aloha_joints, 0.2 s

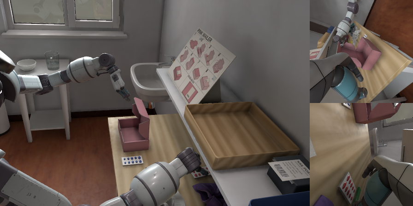R joints 89 25 -43 68 79 -54 -96, 1012 -108 838, 73 9 -68, -12 99 0, 53, tips 21 8 153, 21 108 155, 9 54 93. L joints 56 58 -3 102 91 -76 -83, 733 441 917, 57 2 -82, -4 100 0, 10, tips 22 -37 153, 24 -79 155, 9 -55 93. Torso joints 346. Base. Camera 512 -977 1746, 23 83 -51, 97 -22 8
[0.983, 1.011, -0.056, 1.786, 1.595, -1.323, -1.444, 0.08, 0.022, -0.037, 0.153, 0.024, -0.079, 0.155, 0.009, -0.055, 0.093, 1.562, 0.444, -0.742, 1.179, 1.379, -0.936, -1.672, 0.45, 0.021, 0.008, 0.153, 0.021, 0.108, 0.155, 0.009, 0.054, 0.093, 0.346, 0.000, 0.000, 0.000]

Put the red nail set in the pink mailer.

[0.982, 1.010, -0.055, 1.786, 1.595, -1.322, -1.445, 0.08, 0.022, -0.037, 0.153, 0.024, -0.079, 0.155, 0.009, -0.054, 0.092, 1.563, 0.441, -0.742, 1.172, 1.380, -0.935, -1.677, 0.45, 0.021, 0.008, 0.153, 0.021, 0.108, 0.154, 0.009, 0.054, 0.092, 0.346, 0.000, 0.000, 0.000]
